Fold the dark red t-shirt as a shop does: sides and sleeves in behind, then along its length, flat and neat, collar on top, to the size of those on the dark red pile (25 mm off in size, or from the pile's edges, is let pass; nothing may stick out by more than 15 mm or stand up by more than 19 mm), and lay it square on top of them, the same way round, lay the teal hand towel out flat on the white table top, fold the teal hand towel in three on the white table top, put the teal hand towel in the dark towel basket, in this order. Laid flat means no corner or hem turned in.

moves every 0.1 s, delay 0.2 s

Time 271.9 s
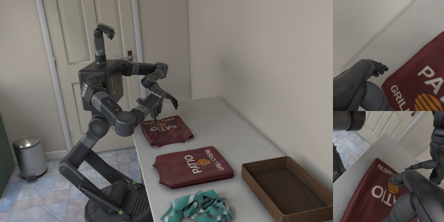C523 R468694672499600503482497598096t515488623i521604625m504606625r487607622l472603603e440656580 L487694715502600500401502485096t515512623i521394624m504394625r487393621l472396603e480647788

L498500502500499500500e500498500
hold
hold
hold
hold
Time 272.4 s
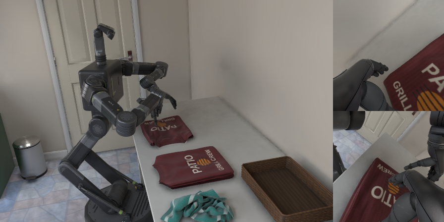C523 R468694673499600503482497598096t515488623i521604625m504606625r487607622l472603603e440656581 L486695717503600500402503482096t515512623i521394624m504394625r487393621l472396603e480646788

hold
R500499499
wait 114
L500499500
R501499500 L501499500 B499499501
R502499501 L502499500 B497498502
R502499501 L503499500 B496497503
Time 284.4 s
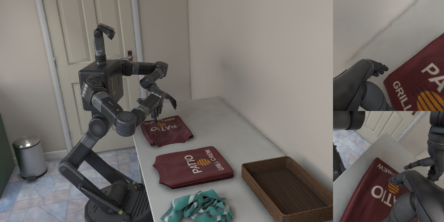C523 R469694672499600503482497598096t515488623i521604625m504606625r487607622l472603603e440656581 L486695717503600500402503482096t515512623i521394624m504394625r487393621l472396603e480646788

R503499501500501499500 L504499501500501500500 B496496503
R504499501 L506499501 B495495503
R506499501500501500500 L508499501500501500500 B494494504
R506499502500501500500 L508499501 B493494505
R507499502500501500500 L508499501500501500500 B492494506
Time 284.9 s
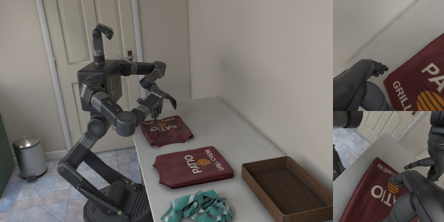C523 R469694672500600503482497598096t515488623i521604625m504606625r487607622l472603603e440656581 L487695717502600500402502482096t515512623i521394624m504394625r487393621l472396603e476646789

R508499502500502500500 L510499501500502500500 B491493506
R509499503 L511499502 B490492507
R510499502 L511499502500501499500 B490491507
R510499502500501500500 L512499501500502499500 B490491508
R511499502500502500500 L513499501 B489490508
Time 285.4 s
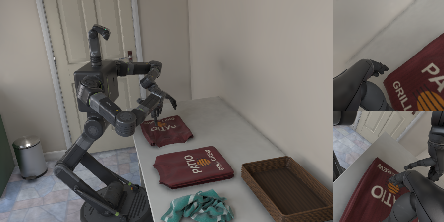C523 R469694672499600503482497598096t515488623i521604625m504606625r487607622l472603603e439657581 L487695717502600500402502482096t515512623i521394624m504394625r487393621l472396603e468644791

R511499503500502500500 L514499502500502500500 B488490508
R511499503500502499500 L514498502 B488490508
R511499503500502499500 L514498501500502500500e499494503 B488489509
R513499503500502500500 L516499502e499495503 B487489509
R513499502500502500500 L516499501500502500500e499496503 B487489509
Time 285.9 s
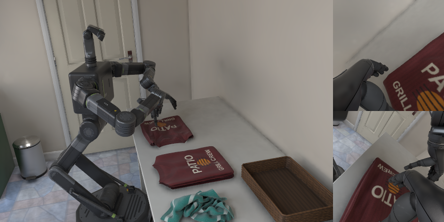C523 R469694672499600503482497598096t515488623i521604625m504606625r487607622l472603603e439657581 L486695716502600500402502482096t515512623i521394624m504394625r487393621l472396603e457643791

R512499503500502500500 L515499501500502499500 B487489509
R512499504500502499500 L515499502500502499500 B487488510
R513499503500502499500e506496506 L516498502500502500500 B487489510
R512499502500502500500 L515498502 B487489509
R512499503500502500500 L515499502500502500500 B487489509
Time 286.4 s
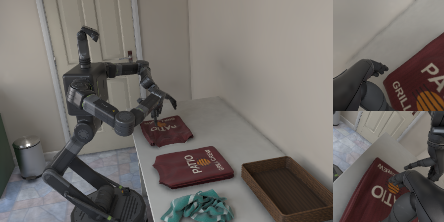C523 R469694672499600502482497598096t515488623i521604625m504606625r487607622l472603603e438657582 L487695716502600500402503482096t515512623i521394624m504394625r487393621l472396603e445641789

R512499503500502500500 L515499502500502499500 B487489509
R512499502 L514498501500502499500 B488490509
R511499502500502500500 L514499501 B489490508
R511499503 L514499501500501500500 B489490508
R511499503500502499500 L513499501500502500500 B489490508
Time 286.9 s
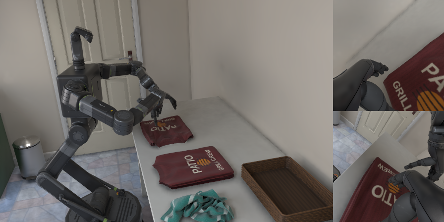C523 R468694672499600502482498598096t515488623i521604625m504606625r487607622l472603603e436655583 L486695716502600500402502482096t515512623i521394624m504394625r487393621l472396603e432641786

R509499502 L511498501 B489491507
R508498502500502499500 L510499501500501499500 B490492507
R508499502 L510499501500501499500e502495499 B491493506
R508499502500501500500 L509499501500502500500e502497498 B492493506
R507499501 L509499501e501499499 B493494505
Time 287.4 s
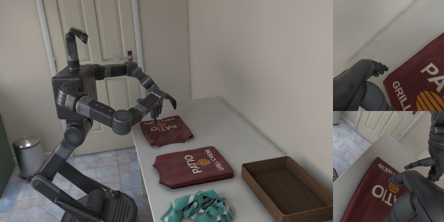C523 R468694672500600502482498598096t515488623i521604625m504606625r487607622l472603603e435655583 L486695716503600500402503482096t515512623i521394624m504394625r487393621l472396603e426641783

R506499501500501500500 L507499500e501500499 B494494505
R505499501 L506499500 B495495504
R503499500500501500500 L505499500500501500500 B495496503
R502499500 L504499500 B496497502
R501499501 L502498501 B497498502
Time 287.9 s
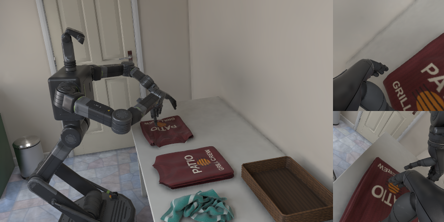C523 R469694672499600502482498598096t515488623i521604625m504606625r487607622l472603603e434655584 L486695716502600500402502482096t515512623i521394624m504394625r487393621l472396603e421640780

R501499501 L501498500
hold
hold
R499499499
hold
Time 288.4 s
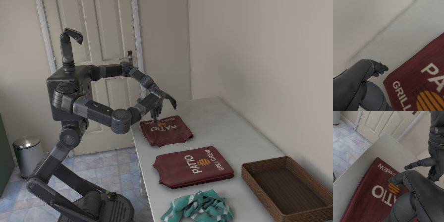C523 R468694672499600502482498598096t515488623i521604625m504606625r487607622l472603603e434654584 L486695716502600500402502482096t515512623i521394624m504394625r487393621l472396603e419640779

hold
hold
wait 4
R499500500 L499500499
R499503500 L499503499
R499505500 L499505499
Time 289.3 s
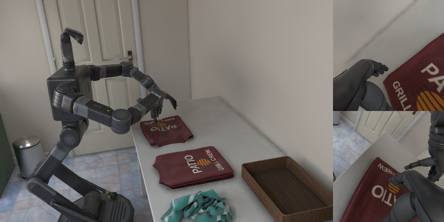C523 R469694672499600502482498598096t515488623i521604625m504606625r487607622l472603603e434654584 L487695716502600500402502482096t515512623i521394624m504394625r487393621l472396603e419640779

R499505500 L499505500
R499505500 L499504500
R499505500 L499505500
R500505500 L499505500
R500504500 L499504499
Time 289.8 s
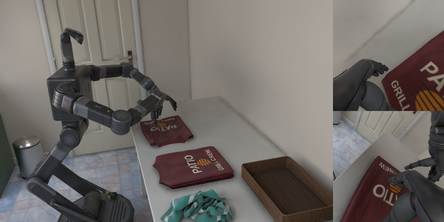C523 R468698672499600502482498598096t515488623i521604625m504606625r487607622l472603603e433656585 L487698716502600500402502482096t515512623i521394624m504394625r487393621l472396603e419641779

R499505500 L500504499
R499505500 L500505499
R499505500 L499505500
R499504500 L499504500
R499504499 L499504500
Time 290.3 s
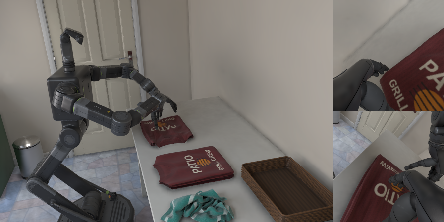C523 R469701673499600502482498598096t515488623i521604625m504606625r487607622l472603603e433657585 L487701716502600500402502482096t515512623i521394624m504394625r487393621l472396603e419642779

R499505499 L499504499
R499505500 L499505499
R499505500 L499504499
R500505500 L499504499
R500505500 L499504499
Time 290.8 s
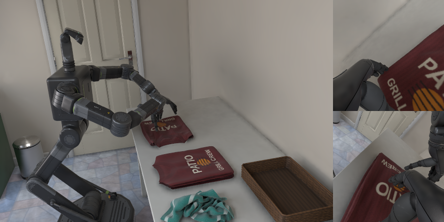C523 R469703673499600502482498598096t515488623i521604625m504606625r487607622l472603603e432659586 L487704717502600500402502482096t515512623i521394624m504394625r487393621l472396603e419644779

R499505500 L499505499
R499505500 L500505500
R499504500 L500505500
R499504500 L499504499
R499505500 L499504499
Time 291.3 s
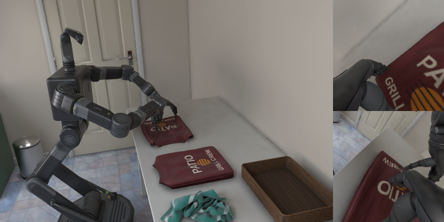C523 R469707673499600502482498598096t515488623i521604625m504606625r487607622l472603603e432661586 L487707717502600500402502482096t515512623i521394624m504394625r487393621l472396603e419646778

R499505500 L499504499
R499505500 L499505500
R499505500 L499505500
R499505500 L499505500
R499505500 L499504499
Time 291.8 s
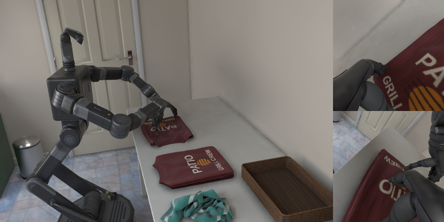C523 R469710674499600502482498598096t515488623i521604625m504606625r487607622l472603603e432662587 L487710717502600500402502482096t515512623i521394624m504394625r487393621l472396603e419647778

R500504500501500499500 L499504499
R500503500 L499503499
Le502498498
hold
L500498500500499499500
